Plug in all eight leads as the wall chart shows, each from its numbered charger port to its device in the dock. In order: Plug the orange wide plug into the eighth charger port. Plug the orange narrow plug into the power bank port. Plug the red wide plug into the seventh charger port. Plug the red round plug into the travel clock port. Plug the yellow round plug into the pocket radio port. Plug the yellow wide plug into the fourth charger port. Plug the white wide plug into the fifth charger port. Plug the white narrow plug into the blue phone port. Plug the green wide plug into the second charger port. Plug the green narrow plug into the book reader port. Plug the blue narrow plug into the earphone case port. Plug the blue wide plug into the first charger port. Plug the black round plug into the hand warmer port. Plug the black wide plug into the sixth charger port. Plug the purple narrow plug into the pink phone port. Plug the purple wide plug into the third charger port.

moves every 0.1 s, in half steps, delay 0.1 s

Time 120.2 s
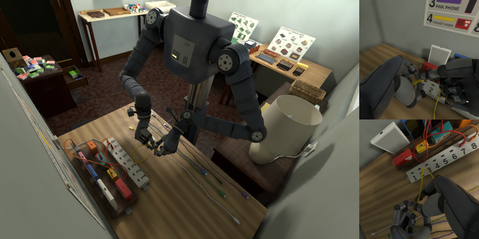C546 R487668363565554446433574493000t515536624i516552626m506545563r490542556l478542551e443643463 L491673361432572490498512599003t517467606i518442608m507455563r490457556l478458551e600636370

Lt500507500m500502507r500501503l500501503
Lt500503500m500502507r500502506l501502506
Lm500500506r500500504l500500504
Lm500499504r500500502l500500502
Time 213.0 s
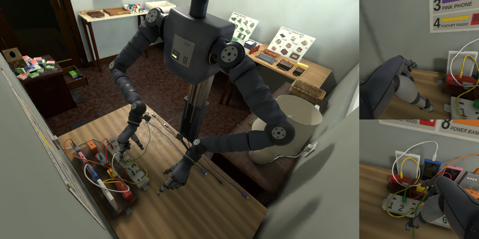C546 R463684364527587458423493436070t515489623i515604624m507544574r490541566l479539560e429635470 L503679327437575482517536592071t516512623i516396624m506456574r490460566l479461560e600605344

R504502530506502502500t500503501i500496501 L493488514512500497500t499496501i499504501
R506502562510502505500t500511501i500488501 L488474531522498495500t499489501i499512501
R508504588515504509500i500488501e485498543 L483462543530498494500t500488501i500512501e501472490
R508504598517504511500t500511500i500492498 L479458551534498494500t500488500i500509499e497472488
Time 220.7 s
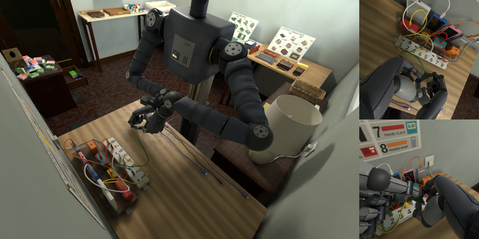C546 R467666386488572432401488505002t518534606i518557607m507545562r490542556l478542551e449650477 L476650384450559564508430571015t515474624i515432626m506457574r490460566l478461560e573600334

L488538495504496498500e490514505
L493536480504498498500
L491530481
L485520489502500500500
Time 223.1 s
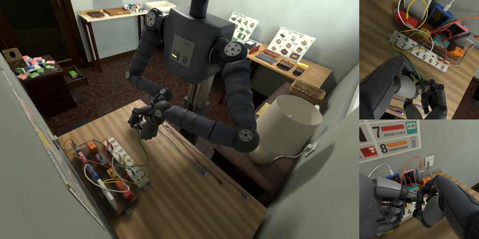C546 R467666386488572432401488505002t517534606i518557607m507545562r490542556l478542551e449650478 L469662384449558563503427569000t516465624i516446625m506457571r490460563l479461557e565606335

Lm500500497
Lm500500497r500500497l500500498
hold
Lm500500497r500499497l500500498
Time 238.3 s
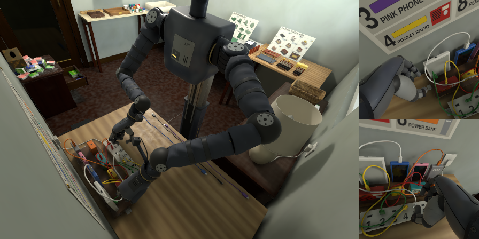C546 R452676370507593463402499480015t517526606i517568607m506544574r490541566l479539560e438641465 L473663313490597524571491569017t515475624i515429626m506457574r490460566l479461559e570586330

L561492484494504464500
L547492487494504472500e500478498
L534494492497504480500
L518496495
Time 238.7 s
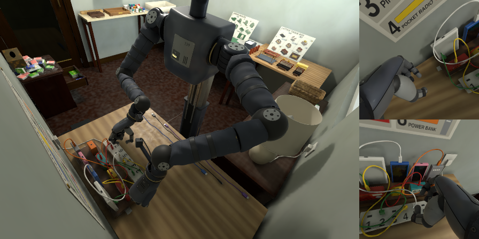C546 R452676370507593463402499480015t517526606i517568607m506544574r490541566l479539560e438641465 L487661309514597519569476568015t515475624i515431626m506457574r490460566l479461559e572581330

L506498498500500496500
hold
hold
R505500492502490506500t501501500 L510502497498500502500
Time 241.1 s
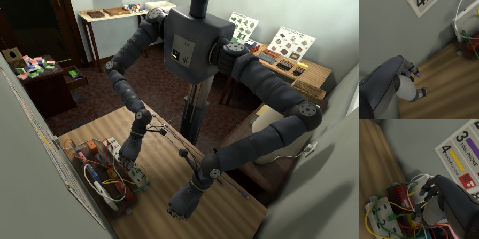C546 R466677342477595481488478403011t518528607i518566608m506543574r490540566l479539560e434620441 L516665299500600501572499570015t515475624i515431626m506457574r490460566l479461559e602581340

R521526461505466518500e534502474
R521528461507466518500e543514477
R521528461507466518500e549516477
R523528460507466518500e550510475
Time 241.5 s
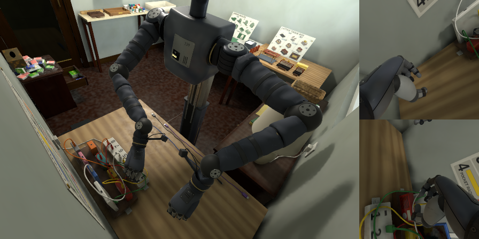C546 R470683333469593479516483403011t518528607i518566608m506543574r490540566l479539560e442620434 L516665299500600501571499570015t515475624i515431626m506457574r490460566l479461559e602581340

R522526463505468516500e548500473
R516522471505474512500e540498475
R511514481503482510500e529498484
R505506492
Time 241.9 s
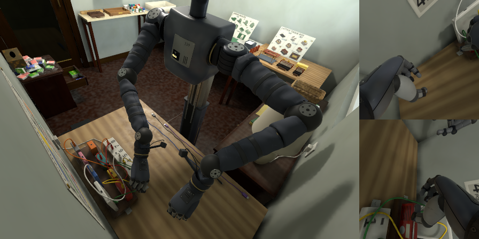C546 R475688325464590476539491408011t518528607i518566608m506543574r490540566l479539560e452621429 L517665299500600501571499570015t515475624i515431626m506457574r490460566l479461559e602581340

hold
R498500500500500500500
hold
hold
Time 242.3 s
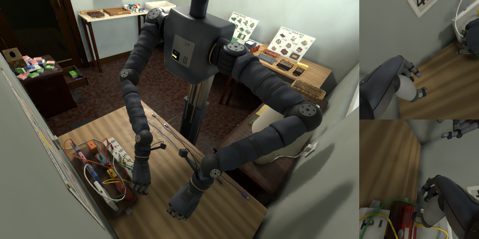C546 R475689324463589475542492410011t518528607i518566608m506543574r490540566l479539560e454621428 L516665299500600501572499570015t515475624i515431626m506457574r490460566l479461559e602581340

R496510498
R490522495
R488528493
R492520495
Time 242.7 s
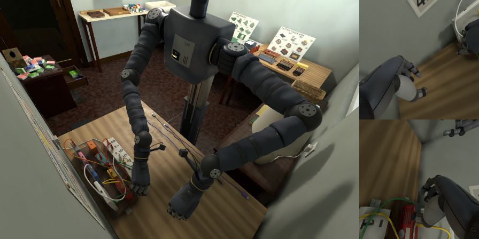C546 R474691324463589475542492410011t518528607i518566608m506543574r490540566l479539560e456621427 L516665299500600501572499570015t515475624i515431626m506457574r490460566l479461559e602581340

R496510498
hold
hold
hold
R498506500494496496500
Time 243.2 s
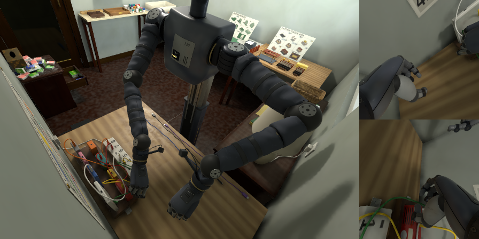C546 R473694323463589475542492410011t518528607i518566608m506543574r490540566l479539560e458621426 L516665299500600501572499570015t515475624i515431626m506457574r490460566l479461559e602581340

R496510498486492495500
R492512497482492493500
R492512497481490491500
R492512499484492493500
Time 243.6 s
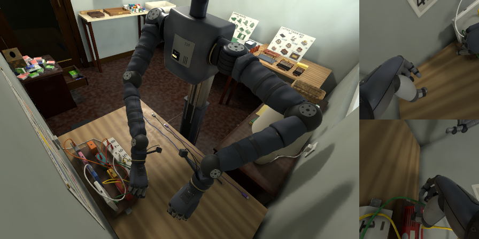C546 R473696322467588466546483413011t518528607i518566608m506543574r490540566l479539560e457624429 L516665299500600501572499570015t515475624i515431626m506457574r490460566l479461559e602581340

R496508498488494495500
hold
R500500500
R500500500498500500500
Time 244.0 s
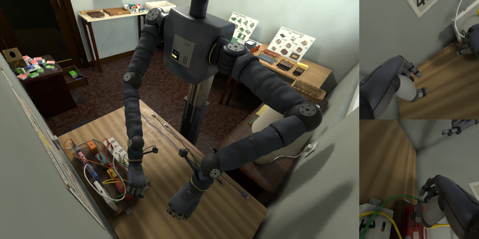C546 R472698321473586457549474417011t518528607i518566608m506543574r490540566l479539560e457627431 L516665299500600501572499570015t515475624i515431626m506457574r490460566l479461559e602581340

hold
hold
R500498502
hold
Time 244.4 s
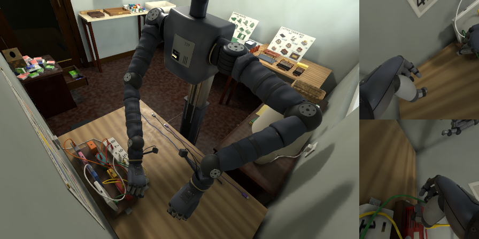C546 R472698321473586457549474417011t518528607i518566608m506543574r490540566l479539560e457627431 L516665299500600501572499570015t515475624i515431626m506457574r490460566l479461559e602581340

Rt500505500i500495500
R500500500
Ri501495500
Rt500502500i501495500
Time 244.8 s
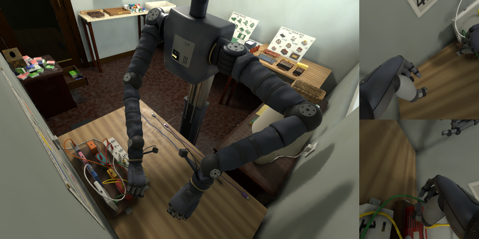C546 R472698321472586457549474417006t518532607i518562608m506543574r490540566l479539560e457627432 L516665299500600501572499570015t515475624i515431626m506457574r490460566l479461559e602581340

Ri501495500
Rt500502500i500495500
Rt500503500i500495500
Rt500503500i500495500
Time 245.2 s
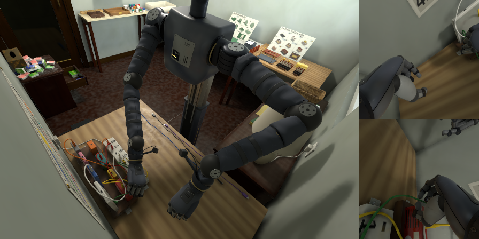C546 R472698321472586457549474417001t518534607i519557608m506543574r490540566l479539560e457627432 L516665299500600501572499570015t515475624i515431626m506457574r490460566l479461559e602581340

Rt500503500i501496500
Rt500503500i501495499
Rt500503499i501495498
Rt500505499
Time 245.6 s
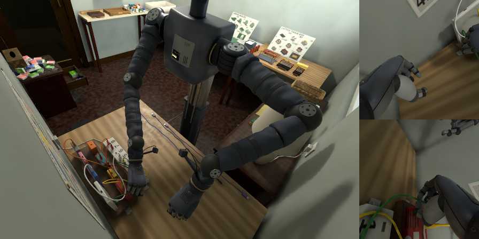C546 R472697321472586457549474417000t518537607i519552609m506543574r490540566l479539560e457627432 L516665299500600501572499570015t515475624i515431626m506457574r490460566l479461559e602581340

Rt500502498i500497498
Rt500504497i501495497m500500498r500500499l500500499
Rt500507496i501493495m500500497r500500497l501500497
Ri501493495m500500497
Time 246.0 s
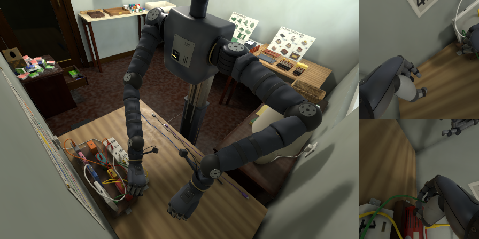C546 R472697321472586457549474417000t518537607i519552608m506543573r490540565l479539559e457627432 L516665299500600501572499570015t515475624i515431626m506457574r490460566l479461559e602581340

Rm500500497r500500497l501501497
Rm500500497r500500497l501500497
Rm500500497r500500497l500500498
Rm500500497r500500497l500500498
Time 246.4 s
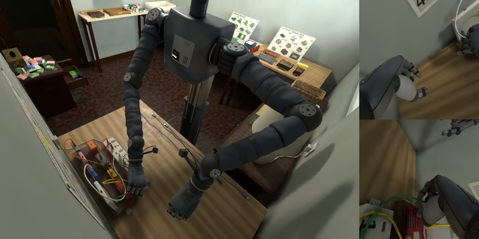C546 R472697321472586457549474417000t518537606i519552608m506543569r490540561l479539555e457627432 L516665299500600501572499570015t515475624i515431626m506457574r490460566l479461559e602581340

Rm500500497r500500497l500500498
Rm500500497l500501498
Rm500500497r499501498l500501498
Rm500501498
Rm500501498r500501499l500501499
R500486502r500502499
R502462502m500501499l500501499
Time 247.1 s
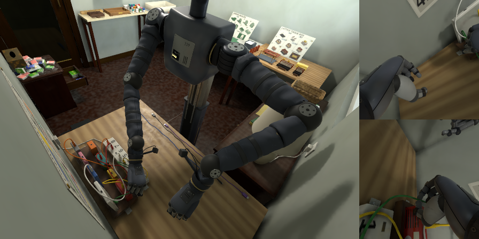C546 R472698321472586457549474417000t518537606i519552608m507544564r490541557l478541552e457627432 L516665299500600501572499570015t515475624i515431626m506457574r490460566l479461559e602581340

R502442504
R505436508
R511436517500498500500
R516430525496498498500e449488523
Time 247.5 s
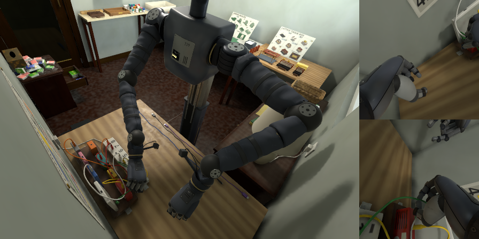C546 R473687322472586457549474417000t518537606i519552608m507545563r490542556l478542551e449626434 L516665299500600501572499570015t515475624i515431626m506457574r490460566l479461559e602581340

R520428535494496498500e450494531
R523428543494496496500e454498535
R525434544494496496500
R521444539494496498500
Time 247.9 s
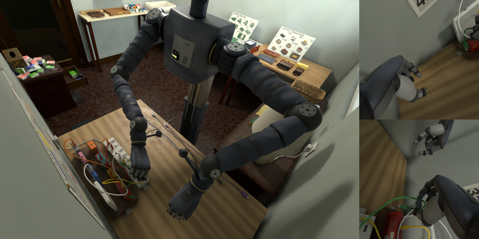C546 R477672329475584453550470419000t518537606i519552608m507545563r490542556l478542551e439624440 L516665299500600501572499570015t515475624i515431626m506457574r490460566l479461559e602581340

R516462525496498498500
R507482510
hold
hold
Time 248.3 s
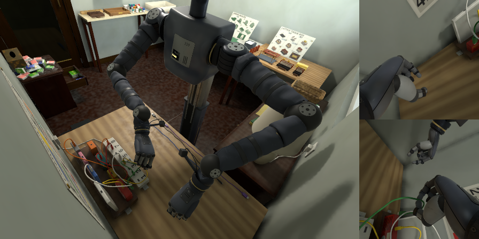C546 R480663335477583450551466421000t518537606i519552608m507545563r490542556l478542551e435625444 L516665299500600501572499570015t515475624i515431626m506457574r490460566l479461559e602581340

hold
R500500502
hold
hold
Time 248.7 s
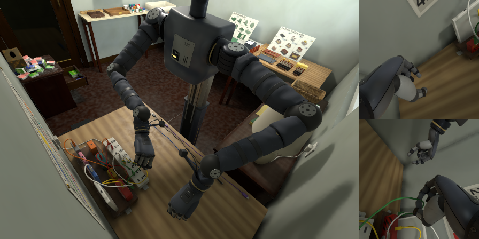C546 R480664334477583450551467421000t518537606i519552608m507545563r490542556l478542551e435625444 L516665299500600501572499570015t515475624i515431626m506457574r490460566l479461559e602581340

hold
hold
hold
hold
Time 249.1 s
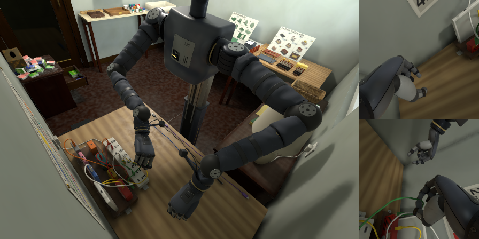C546 R480664334477583450551467421000t518537606i519552608m507545563r490542556l478542551e435625444 L516665299500600501572499570015t515475624i515431626m506457574r490460566l479461559e602581340

hold
R488482495
R477464489
R473452490
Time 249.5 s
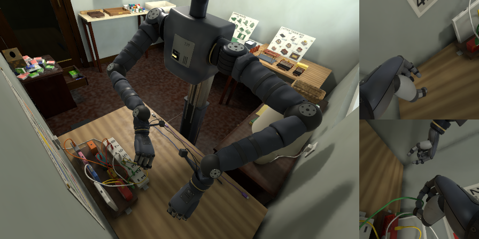C546 R479663334477583450551467421000t518537606i519552608m507545563r490542556l478542551e434624444 L516665299500600501572499570015t515475624i515431626m506457574r490460566l479461559e602581340

R480448495
R488438501
R496434504e475458492
R500440506
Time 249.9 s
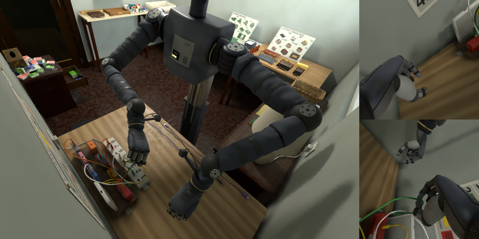C546 R475651333477583450551467421000t518537606i519552608m507545563r490542556l478542551e429617442 L516665299500600501572499570015t515475624i515431626m506457574r490460566l479461559e602581340

R500452504
R498472502
hold
hold
